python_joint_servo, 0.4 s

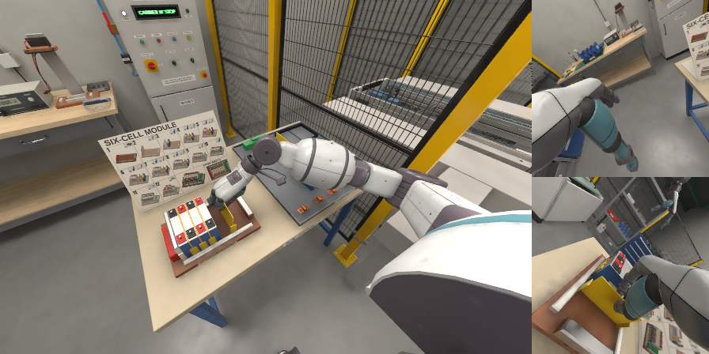R joints 56 52 -47 120 90 -58 -58, 559 -80 103, 27 25 -93, -20 96 19, 2, tips 22 46 153, 29 69 154, 6 67 155. L joints 61 119 -41 135 77 -53 57, 456 519 330, 1 0 -100, -94 -34 0, 119, tips 21 13 152, 30 -130 154, 6 -130 154. Torso joints 507. Base. Head -28 46. Camera 168 -38 618, 61 -33 -72, -47 -88 0
right.servo_j([0.980, 0.904, -0.813, 2.097, 1.571, -1.017, -1.019])
right.gripper.move(0.002)
right.move_thumb(0.022, 0.046, 0.153)
right.move_index(0.029, 0.069, 0.154)
right.move_middle(0.006, 0.067, 0.155)
left.servo_j([1.058, 2.085, -0.721, 2.355, 1.348, -0.922, 0.995])
left.gripper.move(0.119)
left.move_thumb(0.021, 0.013, 0.152)
left.move_index(0.030, -0.130, 0.154)
left.move_middle(0.006, -0.130, 0.154)
torso.move(0.507)
base.move(0.000, 0.000, 0.000)
head.move(-0.488, 0.802)

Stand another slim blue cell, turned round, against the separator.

right.gripper.move(0.029)
right.move_thumb(0.021, 0.032, 0.153)
right.move_index(0.029, 0.084, 0.154)
right.move_middle(0.006, 0.083, 0.154)
